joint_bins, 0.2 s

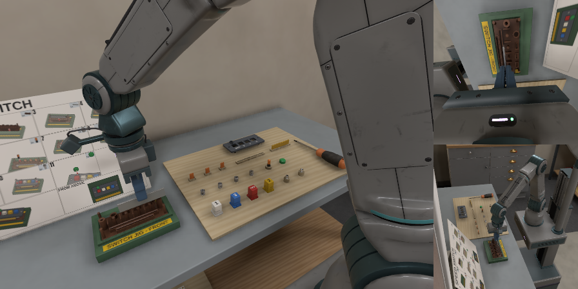R joints -45 15 -12 111 3 55 -58, 428 250 943, 0 -1 -100, 100 -1 0, 2. Torso joints 431. Camera 14 280 1270, 77 -41 -49, -49 -87 -4

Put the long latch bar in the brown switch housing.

123 135 132 125 128 124 137 0 128
